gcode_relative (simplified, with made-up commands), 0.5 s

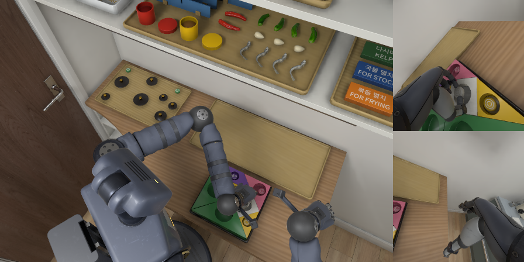R 492 -260 1077, 0 0 -100, 100 0 0, 96, tips 15 -12 123, 21 106 124, 4 106 125, -13 107 122, -28 104 102. L 420 -76 867, 0 0 -100, -98 -20 0, 12, tips 18 -28 107, 18 -64 108, 7 -45 63, -10 -42 56, -22 -42 51. Base. Camera 91 -295 2043, 26 44 -86, 84 -55 -3

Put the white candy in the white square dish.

T2 G91 G1 X-1.2 Y0.4 Z-13.3 A0.0 B0.0 C0.0 S0.0
